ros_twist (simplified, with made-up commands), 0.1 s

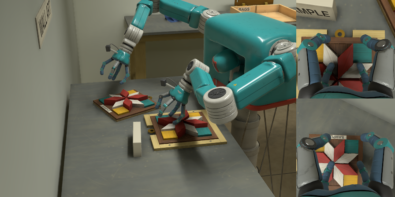R 526 -278 136, 56 15 -82, -38 -83 -41, 81, tips 0 -47 123, 47 0 123, 0 47 123, -47 0 123. L 394 22 67, 56 -12 -82, 43 -81 41, 82, tips 0 47 123, 48 0 123, 0 -48 123, -48 0 123. Base. Camera 929 1269 759, -31 -85 -42, -93 35 -2

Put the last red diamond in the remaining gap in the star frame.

right_twist: {linear: {x: 0.000, y: 0.000, z: 0.000}, angular: {x: 0.00, y: 0.00, z: 0.00}}
right_gripper: {position: 0.081}
right_thumb: {thumb_x: 0.000, thumb_y: 0.000, thumb_z: 0.000}
right_index: {index_x: 0.000, index_y: 0.000, index_z: 0.000}
right_middle: {middle_x: 0.000, middle_y: 0.000, middle_z: 0.000}
right_ring: {ring_x: 0.000, ring_y: 0.000, ring_z: 0.000}
left_twist: {linear: {x: 0.001, y: 0.005, z: 0.046}, angular: {x: 0.00, y: 0.00, z: 0.00}}
left_gripper: {position: 0.102}
left_thumb: {thumb_x: 0.000, thumb_y: 0.035, thumb_z: 0.000}
left_index: {index_x: 0.032, index_y: 0.000, index_z: 0.000}
left_middle: {middle_x: 0.000, middle_y: -0.031, middle_z: 0.000}
left_ring: {ring_x: -0.033, ring_y: 0.000, ring_z: 0.000}
cmd_vel: {linear: {x: 0.000, y: 0.000}, angular: {z: 0.00}}
